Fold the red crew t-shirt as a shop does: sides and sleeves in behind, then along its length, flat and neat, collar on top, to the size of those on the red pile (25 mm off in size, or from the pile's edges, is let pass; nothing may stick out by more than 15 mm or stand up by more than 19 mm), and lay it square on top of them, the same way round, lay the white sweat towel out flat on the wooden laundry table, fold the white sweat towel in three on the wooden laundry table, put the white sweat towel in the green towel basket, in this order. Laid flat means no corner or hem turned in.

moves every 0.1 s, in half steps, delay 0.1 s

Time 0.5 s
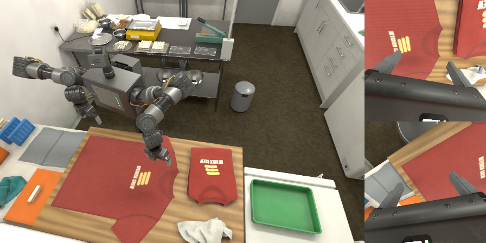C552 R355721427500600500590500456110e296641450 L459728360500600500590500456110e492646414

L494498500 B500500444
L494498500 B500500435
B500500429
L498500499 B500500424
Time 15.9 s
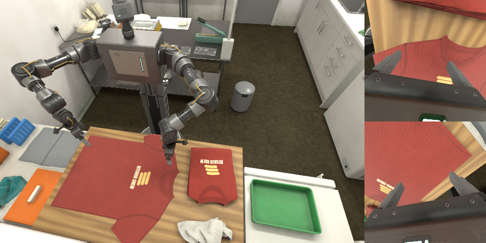C552 R342740403512599494443511581110e294649446 L474761385500600500482500402110e523663409

R430566530510572508500
R436558530508564507500
R443554528508556507500
R450544527506548506500
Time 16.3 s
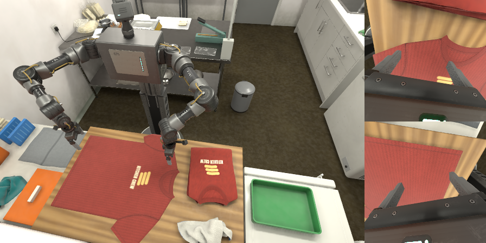C552 R329753409505600497487504599110e288657451 L474761386500600500482500402110e522662408

R460536524504540506500e487516512
R467528520502532505500
R477520515502522505500
R485512512503514503500
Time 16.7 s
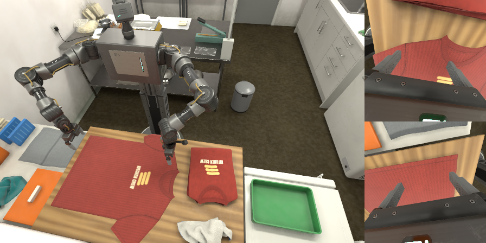C552 R321760413501600499514501599110e285662454 L474761386500600500482500402110e522663409

hold
hold
R500500500
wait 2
R499506502500500500491 L502508501500500500491
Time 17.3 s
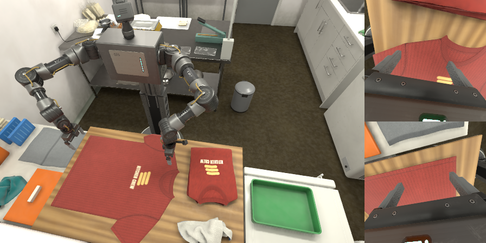C552 R319761414500600500518500598110e285663454 L474761385500600500482500402110e522663409

R497516501500500500475 L503516499501500498475
R498528499 L503528499
R499536497500500500475 L500536500498500499472
R500544500 L500546500
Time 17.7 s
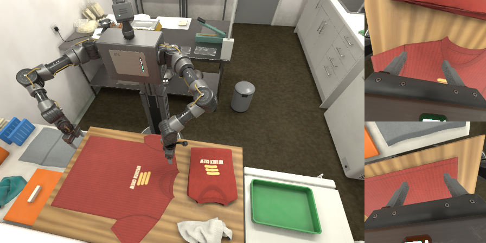C552 R319765414500600500518500598078e285665454 L475765385501600500482501402078e522664408

R500550500498500499490 L500550500500500500490
R502552501 L500552500
R500550500 L500550500
R500542500 L500542500
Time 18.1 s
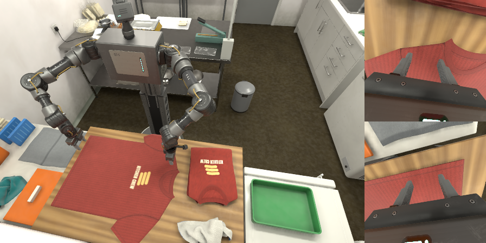C552 R319775414500600500518500598061e286671453 L475775385501600500482500402061e520671408

R500534500 L500534500
R500522500e509510493 L500524500
R502516501 L502516501
R500508500 L500508500
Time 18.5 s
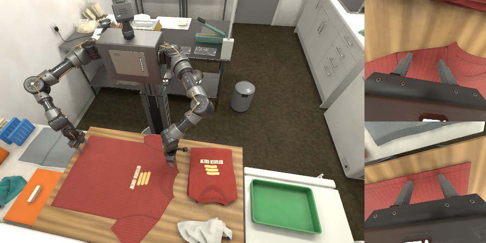C552 R319781414500600500518500598061e288676453 L475781385501600500482500402061e518676408

hold
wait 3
R500500500
R500502500 L500502500
R500504500 L500504500
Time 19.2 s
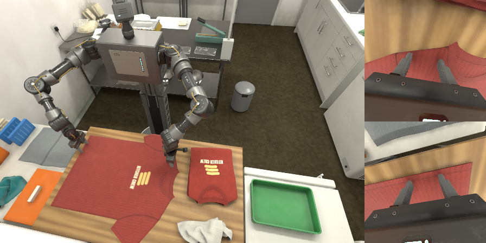C552 R319782414500600500518500598061e288676452 L475782385501600500482500402061e518676408

R500506500 L499506502
R500506500 L500506500
R500506500 L500506500
R499506502 L500506500
